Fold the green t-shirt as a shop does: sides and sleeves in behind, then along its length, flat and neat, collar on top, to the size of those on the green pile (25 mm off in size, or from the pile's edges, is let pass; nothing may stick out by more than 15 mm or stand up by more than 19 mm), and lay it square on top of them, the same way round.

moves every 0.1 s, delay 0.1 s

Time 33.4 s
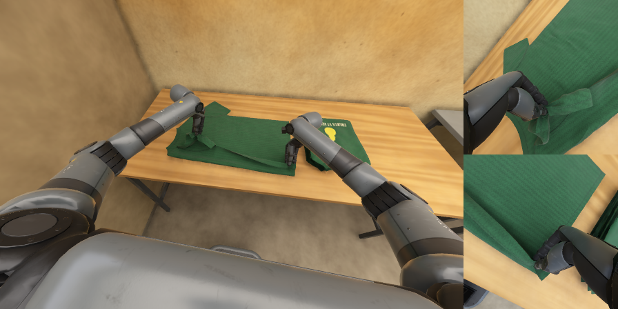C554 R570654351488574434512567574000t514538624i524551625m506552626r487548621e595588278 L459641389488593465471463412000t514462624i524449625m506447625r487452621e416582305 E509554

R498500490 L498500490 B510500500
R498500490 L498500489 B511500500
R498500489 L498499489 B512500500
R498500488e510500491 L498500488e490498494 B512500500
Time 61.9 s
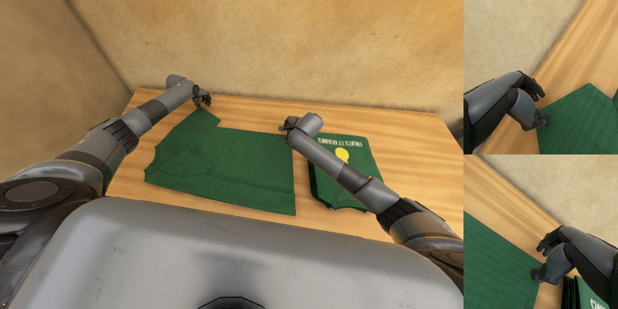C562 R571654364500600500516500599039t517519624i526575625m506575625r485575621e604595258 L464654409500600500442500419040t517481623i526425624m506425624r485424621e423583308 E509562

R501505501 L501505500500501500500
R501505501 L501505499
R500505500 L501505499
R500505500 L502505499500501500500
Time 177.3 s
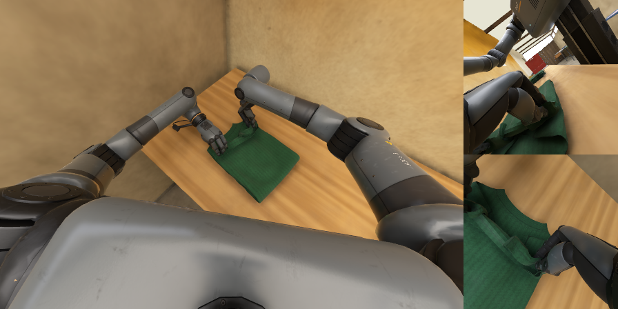C562 R524640365539583461442556560000t513539623i524552625m506558627r487548621e573573300 L488640330538584461441554560003t515467624i524449625m506447627r487451621e413592294 E509562

Re505472510
R501500500e502467511
Re499467510
Re495469509
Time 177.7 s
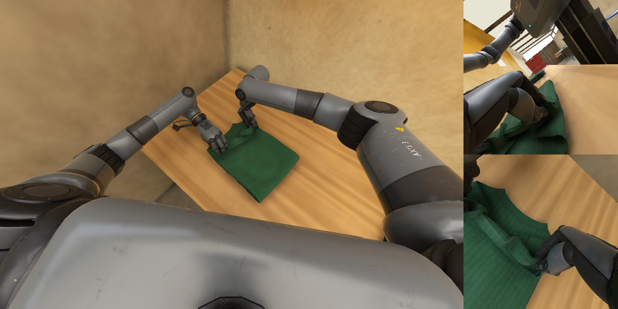C562 R524640365540583461442556560000t513539623i524552625m506558627r487548621e575562303 L488640330538584461441554560003t515467624i524449625m506447627r487451621e413592294 E509562

R501500500499500500500e491470507
Re488471506
Re486472505
Re484474504
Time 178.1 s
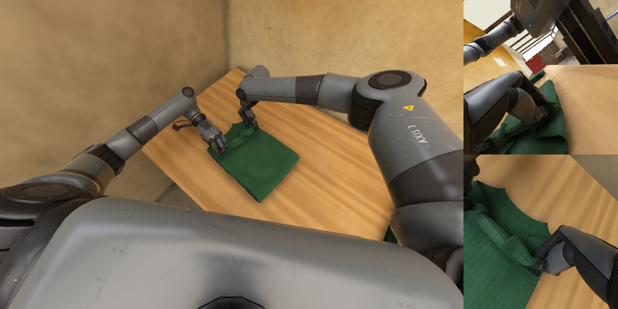C562 R525640365540583460442556559000t513539623i524552625m506558627r487548621e571549307 L488640330538584461441554560003t515467624i524449625m506447627r487451621e413592294 E509562

Re481474503
R500500501499501499500e480483502 L499500500499500500500e500499501
R499502502497501497500e474493503 L498501502498500498500e502501502
R497501505496500495500 L496501503497500497500
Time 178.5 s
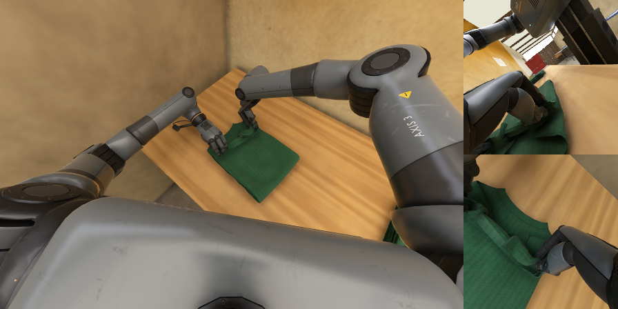C562 R524640365539582459443557559000t513539623i524552625m506558627r487547621e564541308 L488640330538584461441555560003t515467624i524449625m506447627r487451621e413592294 E509562

R495504504494499495500 L496501504497500497500
R495503505494499495500 L496501504497500497500
R496502504495500495500 L496501503497500497500
R489498509498498495500e468528494 L497501503497500498500
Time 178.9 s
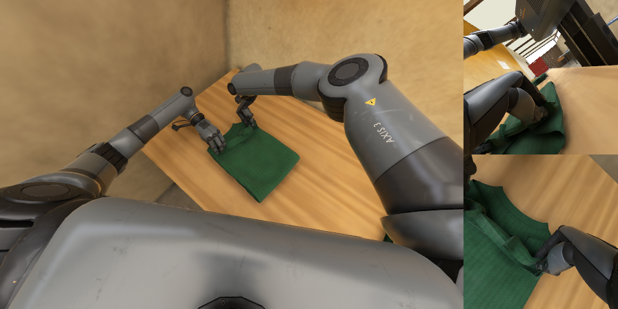C562 R523641367545576453447565554000t513539623i524552625m506558627r487547621e553547308 L486640331542580457444560557003t514467623i524449625m506447627r487451621e415593295 E509562

R485495512499497496500e460540486 L497501503497501498500
R499503499495500495500e459541480 L496501502498500498500
R511508491494503496500 L498501501
R508505494
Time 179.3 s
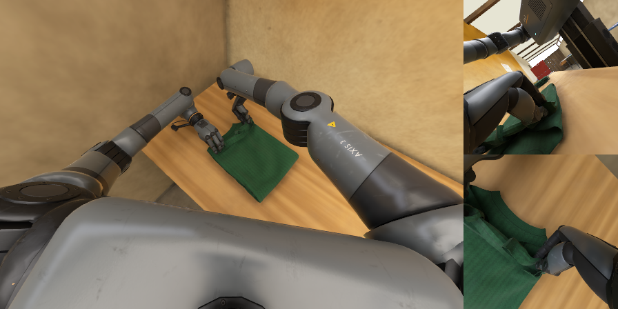C562 R520640369551570450451571550000t513539623i524552625m506558627r487547621e538562303 L485641332544577454446564555003t514467623i524449625m506447627r487451621e417593296 E509562

hold
hold
hold
hold
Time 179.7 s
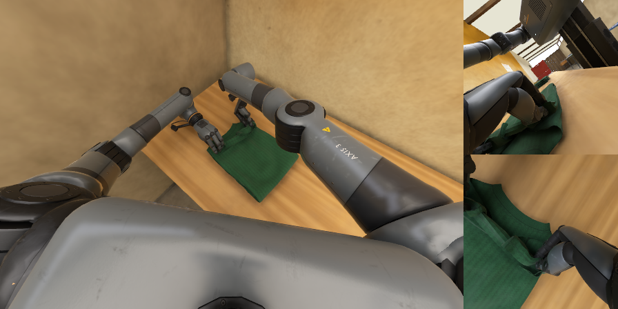C562 R522642367551568447452573548000t512539623i524552625m506558627r487547621e536563302 L485641333544577454446564555003t514467623i524449625m506447627r487451621e416593296 E509562

hold
L499500500
hold
hold
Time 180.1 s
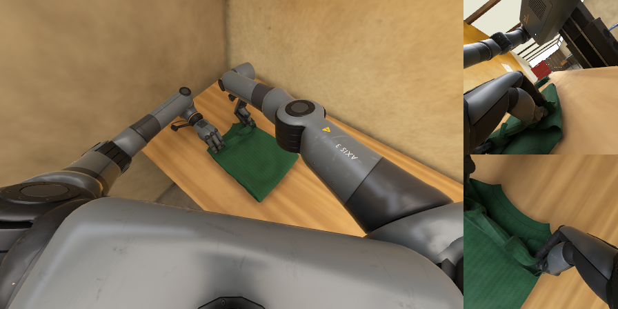C562 R522642368551568447452573549000t512539623i524552625m506558627r487547621e537563302 L485641333544577454446564555003t514467623i524449625m506447627r487451621e416593296 E509562

L499500500
hold
Lt508458480i498527486
R500499501t508533484i498481491m500487493r500504500 L500499500t506465485i498520490m500513492r500498500
R499499502501500501500t506511495i500499499m500498496r499508500 Lt504485495i500503497m500498497r499492500
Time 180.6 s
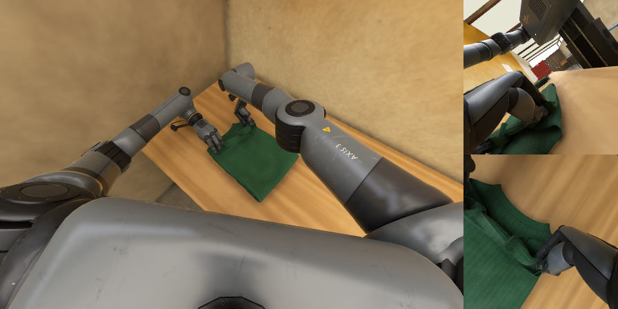C562 R522642368551568447452573549000t512539623i524552625m506558627r487548621e537563302 L484641333544577454446564555003t515467624i524448625m506447627r487451621e416593296 E509562

R499499502t504492500i501512500m500508498r498517501e513498503 L500498500t502503499i501489500m500490497r499488500
R500499500501500501500t504487500i501515500m500509498r499513500e524497508 L500498500t502508500i501488499m500488498r499485500
R501499499t503484501i502516499m500509500r499509500 Lt502510500i501487498m500489498r499491499
R500498500501500501500t501491501i501507499m500504500r500505500 L501499501i501492499m500494499r499494499
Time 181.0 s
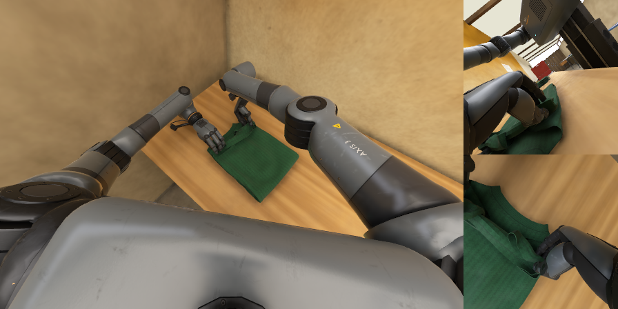C562 R522641368550570448451572550017t517531623i525564625m506565624r486563621e542563304 L484640333545577454446564555018t516470623i525437625m506435625r486436621e416593296 E509562

R499499500501500501500t500498500i500501499m500501500 L500499501t500502500i500497500m500499500r500498500
R499499501501500501500i500498500m500499500r500502500 L499498501t500499501i500497501m500499501
R499499501501500501500 L499499501501500500500t500491499i500502500m500501500r500502500
R499499500501500501500 Lt501483496i499507498m500504499r500503500
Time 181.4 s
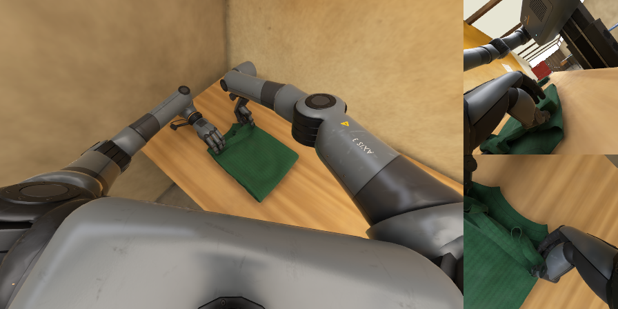C562 R521641369549571449451571551025t517526623i525568625m506567624r486567621e546562305 L484640333545577454446564555026t517474623i526431625m506431625r486433621e417593296 E509562

R499499501503500503500 L498500501501500501500t502481494i499510497m500505498r500503500
R498500502504500504500 L497499502501500502500t501490497i500506499r500502500
R497500503504500505500 L496499504502500502500t500500501i500500501m500501500r500502500
R495499505505500505500 L495500505502500502500t500504502i500499501m500500501
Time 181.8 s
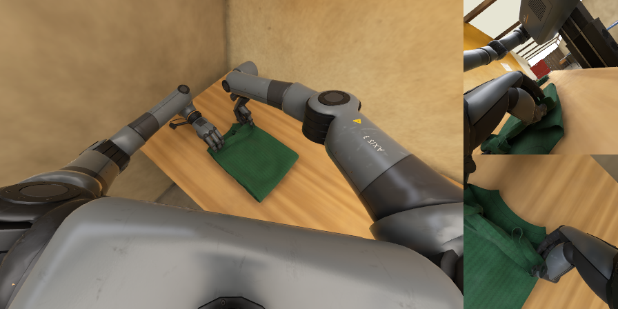C562 R520641369546575453447566554024t517526623i525567625m506567624r486567621e552561306 L483640334543579456445562556007t518459620i525437623m506435623r486436621e416592297 E509562

R493499506505500505500 L494500506502500502500t500504502r500502500
R492499507505500505500 L493500507502500502500t500503501r500502500
R493500508505500505500 L492500508502500502500t500503501i500499500r500502500
R493500508505500505500 L492500508502500502500t499510502i500497501m500498501r500495500
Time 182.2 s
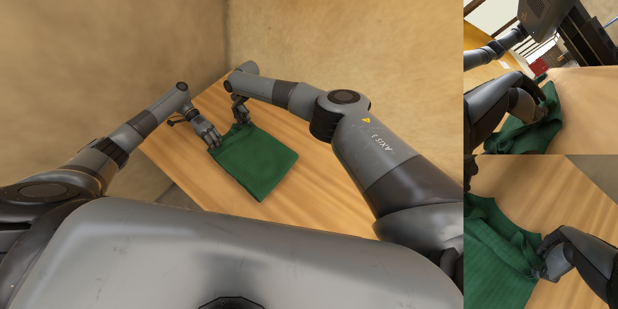C562 R517641373540582459443557559024t517526623i525567625m506567624r486567621e556560306 L480640337541581458443558558012t517464622i525436624m506435624r486438621e416591298 E509562

R493500507505500505500 L493500507502500502500t499509501
R493499506505500505500 L493499506502500502500m500498500
R493498505505500505500 L494498505503500503500r500498500
R494496505505500505500 L495496505505499505500
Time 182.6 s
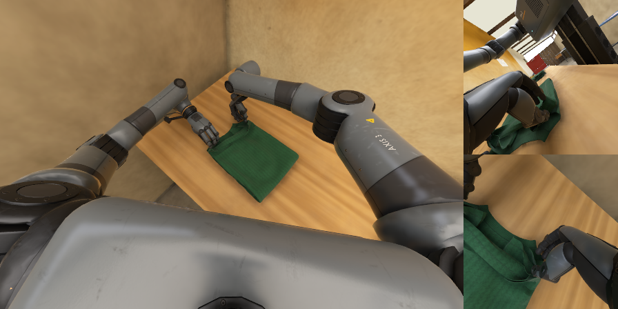C562 R514641376534588465439548562024t517526623i525567625m506567624r486567621e558561306 L477640340538584461441555560023t516473623i525434625m506433625r486433621e415589299 E509562

R495493505506500506500 L495492504506498506500
R495489504506500506500e517493500 L496489504506498506500
R495486504506500506500e517491500 L496486504506498506500
R495484505506500506500 L496484504506498506500
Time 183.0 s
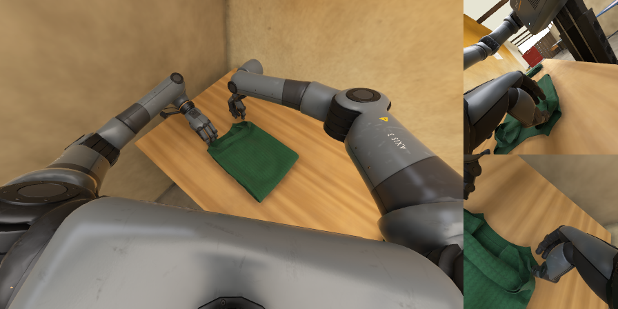C562 R511637379526593474435537566024t517526623i525567625m506567624r486567621e564559306 L475636343531590469436544563023t516473623i525433625m506433624r486433621e411587298 E509562

R495484504506500507500 L496482503506498506500
R495483504506500506500 L496482503506498506500
R497488502504501504500 L498488502503499504500
R499495501 L499495501
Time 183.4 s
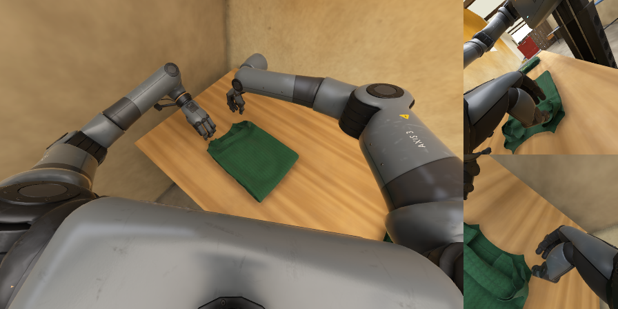C562 R508630381518597482432525569024t517526623i525567625m506567624r486567621e571556306 L473629345524595478430532564024t516473623i525433625m506433624r486433621e406583297 E509562

L500499501500500500500
hold
hold
L500500499
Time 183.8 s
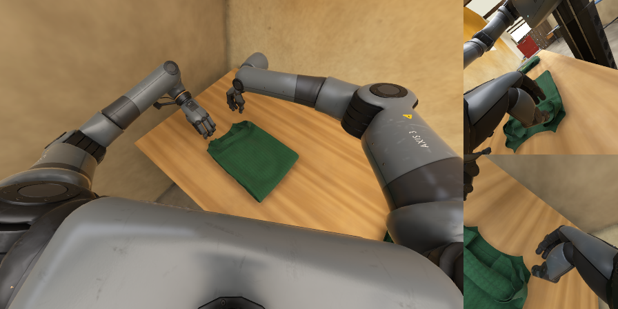C562 R508630381517597483433524570024t517526623i525567625m506567624r486567621e573556305 L473628345523595479430532564024t516473623i525433625m506433624r486433621e405582297 E509562

hold
L500500499
hold
hold
R508499489502500502500 L511500494503500503500
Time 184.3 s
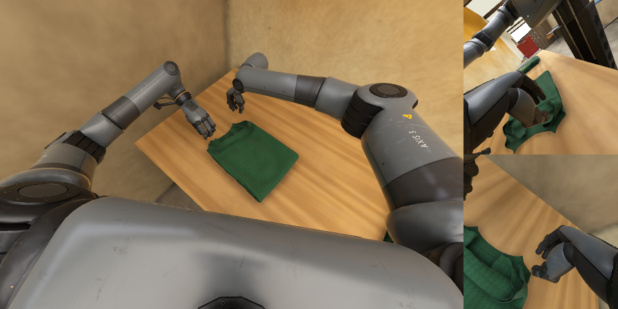C562 R508630381517597482433524570024t517526623i525567625m506567624r486567621e573556305 L473628345523595479430532564024t516473623i525433625m506433624r486433621e405582297 E509562

R516497478505499504500 L521499489505501506500e498498500
R521497474505499506500 L525498487506501506500e500498502
R520497475505500506500 L525498488506501506500e502499502
R517499477505500505500 L522500489506501506500
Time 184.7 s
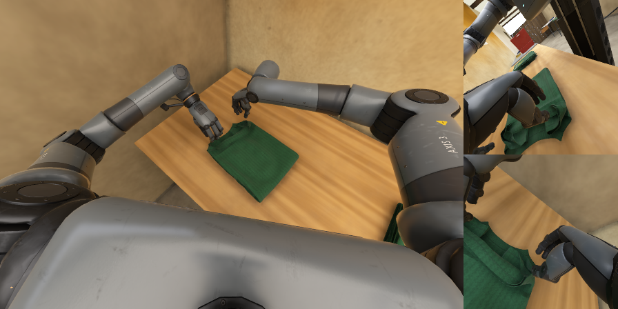C562 R515629373511599489431515571024t517526623i525567625m506567624r486567621e586556301 L480628341516598485428521567024t516473623i525433625m506433624r486433621e404582297 E509562

R514500479504500505500 L519500490506501506500
R512499480504500505500 L518500491505500506500
R512499481505500505500 L518500491505500506500
R513500482505500506500 L517499491506501506500
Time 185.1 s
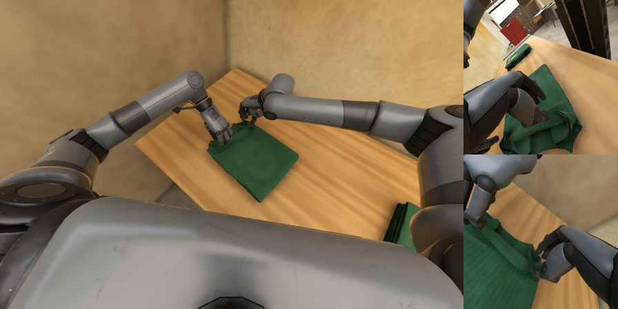C562 R521628364503600497430504571024t517526623i525567625m506567624r486567621e601556292 L489629336506600494428509568024t516473623i525433625m506433624r486433621e407582298 E509562

R512500483505500505500 L516500492506501506500
R509502485504500504500 L515502493505501505500
R508505486502500503500 L514504494504501503500
R507508488502500503500 L512507495503500503500
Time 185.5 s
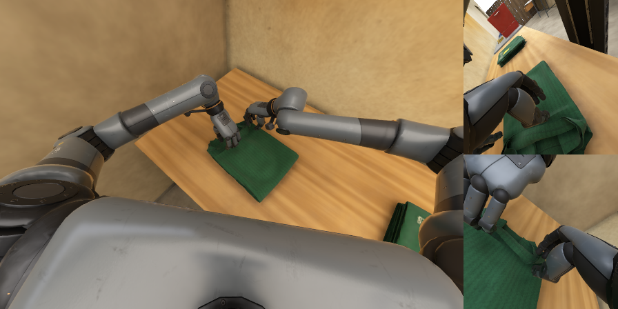C562 R525629357496600504430494571024t517526623i525567625m506567624r486567621e610559283 L496629334498600502428497570024t516473623i525433625m506433624r486433621e410582301 E509562

R507510488502499502500 L511510495503500503500
R507513488502500502500 L511513495503501503500
R506515489502500503500e506509488 L511514495503501503500
R505517491502500503500 L509516496504501503500
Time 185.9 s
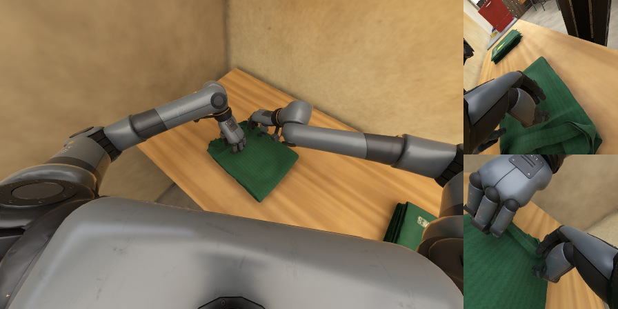C562 R528634352493599508430490571024t517526623i525567625m506567624r486567621e614563276 L501634331493600506429491570024t516473623i525433625m506433624r486433621e413584302 E509562

R504517492502500502500 L507516497503501503500
R502511495 L504510498502500502500
R500503499 L501503499
hold
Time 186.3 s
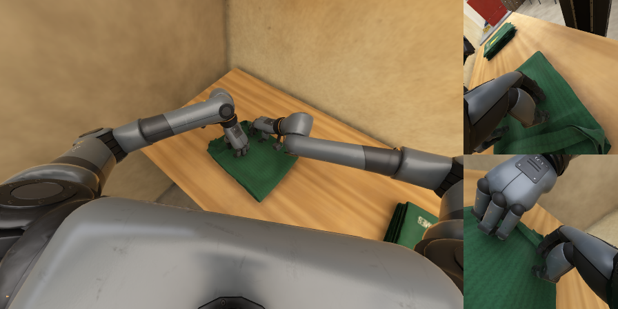C562 R529639349490599510430486570024t517526623i525567625m506567624r486567621e615567272 L503639331489599510430485570024t516473623i525433625m506433624r486433621e416586303 E509562

hold
R499500500
hold
R501500500 L501500500
L501500501
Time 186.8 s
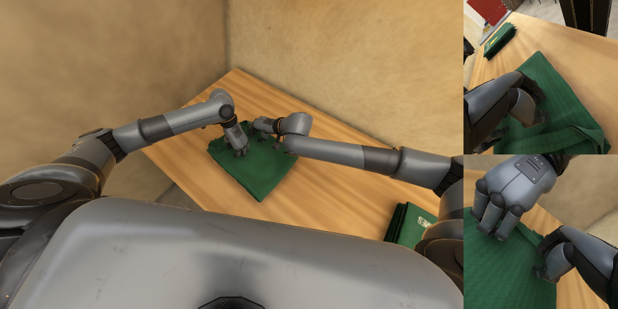C562 R529639349491599510430486570024t517526623i525567625m506567624r486567621e615567272 L503639330490599510430485570024t516473623i525433625m506433624r486433621e416586302 E509562

hold
hold
hold
R496501503 L497501503
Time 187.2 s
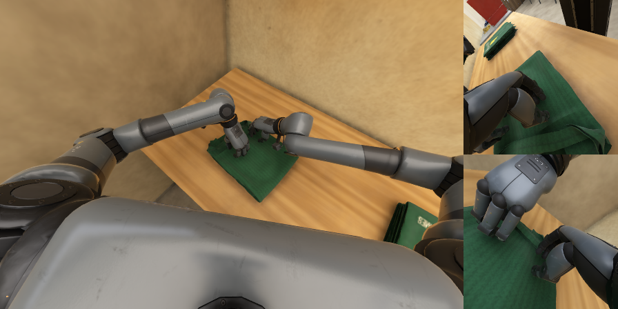C562 R529639349491599510430486571024t517526623i525567625m506567624r486567621e615567272 L503639331490599510430485570024t516473623i525433625m506433624r486433621e417586303 E509562

R493501507 L493502506
R491502509 L491502507
R491502508501500500500 L491502507
R492501508 L492502508500500499500
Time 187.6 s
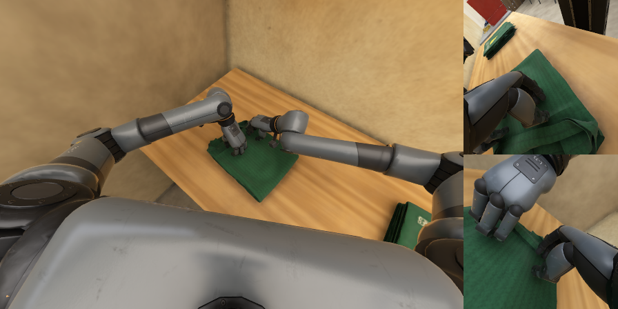C562 R526640352490599510430486570024t517526623i525567625m506567624r486567621e613568274 L501640333490599510430485570024t516473623i525433625m506433624r486433621e416586302 E509562

R493501508 L493501507
R493501507 L493501507
R492501508500501500500 L493501507500501500500
R492501508 L492501507
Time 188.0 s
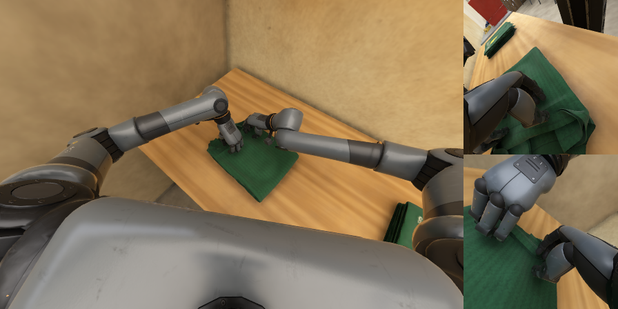C562 R523641356490599510431486571024t517526623i525567625m506567624r486567621e610570277 L497640336491599510430486570024t516473623i525433625m506433624r486433621e414585302 E509562

R492501508 L492500508
R493501507 L493500507
R493501507 L493500507
R493500507 L492501507
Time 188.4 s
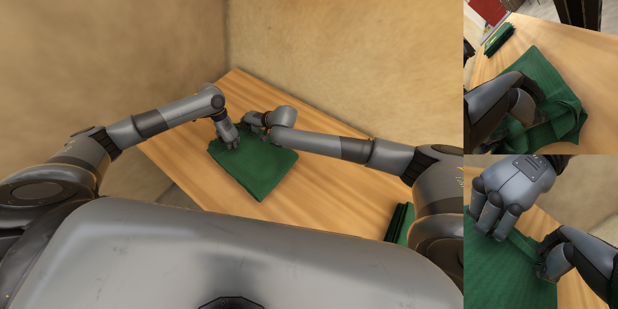C562 R520641359490599510431486571024t517526623i525567625m506567624r486567621e607571280 L494641340491599510430486571024t516473623i525433625m506433624r486433621e414584302 E509562

R492500508 L492501507
R493500508 L493501507
R493501507 L493500508
R493501507 L492500507
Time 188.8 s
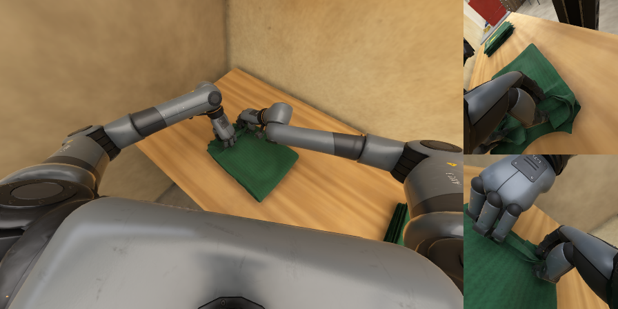C562 R516641362490599510431486571024t517526623i525567625m506567624r486567621e604572284 L491641343491599510430486570024t516473623i525433625m506433624r486433621e413583302 E509562

R492500507 L492500507
R493499508 L492501507
R493500508 L493500508
R493500507 L493500508
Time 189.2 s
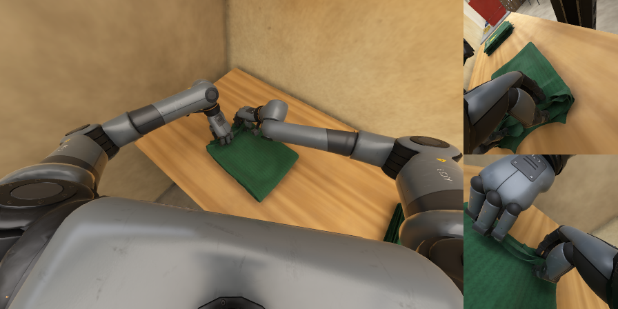C562 R513641366490599510431486571024t517526623i525567625m506567624r486567621e600572286 L487641346491599510430486571024t516473623i525433625m506433624r486433621e412582303 E509562

R494500506 L493500507
R496500504 L496500504
hold
R500499500
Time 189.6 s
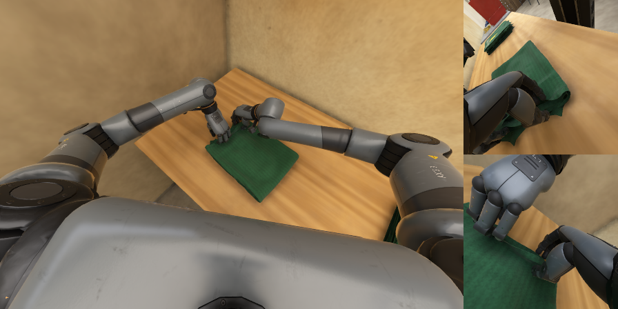C562 R511642368490599510431486571024t517526623i525567625m506567624r486567621e597573288 L485641349491599510430486570024t516473623i525433625m506433624r486433621e412582303 E509562

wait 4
R499500500
hold
R500500500
hold
